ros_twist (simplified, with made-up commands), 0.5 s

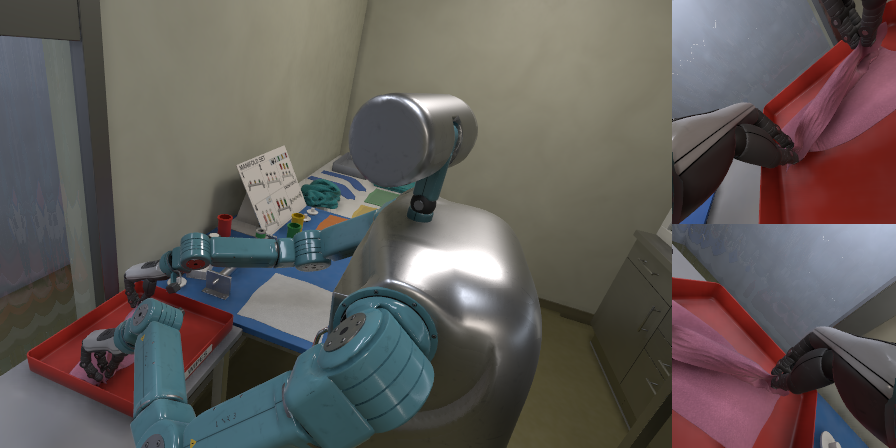R 643 -90 66, 18 3 -98, 97 15 18, 0, tips 14 39 125, 22 50 125, 4 49 127. L 572 85 34, 12 1 -99, -98 -15 -12, 0, tips 16 -38 126, 22 -52 126, 2 -48 126. Base. Camera 47 558 724, 19 -89 -41, -94 -28 17

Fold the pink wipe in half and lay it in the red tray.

right_twist: {linear: {x: -0.007, y: 0.002, z: -0.003}, angular: {x: -0.01, y: 0.01, z: 0.00}}
right_gripper: {position: 0.000}
right_thumb: {thumb_x: 0.000, thumb_y: 0.000, thumb_z: 0.000}
right_index: {index_x: 0.000, index_y: 0.000, index_z: 0.000}
right_middle: {middle_x: 0.000, middle_y: 0.000, middle_z: 0.000}
left_twist: {linear: {x: -0.008, y: 0.001, z: -0.008}, angular: {x: 0.00, y: 0.03, z: 0.00}}
left_gripper: {position: 0.000}
left_thumb: {thumb_x: 0.000, thumb_y: 0.000, thumb_z: 0.000}
left_index: {index_x: 0.000, index_y: 0.000, index_z: 0.000}
left_middle: {middle_x: 0.000, middle_y: 0.000, middle_z: 0.000}
cmd_vel: {linear: {x: 0.000, y: 0.000}, angular: {z: 0.000}}
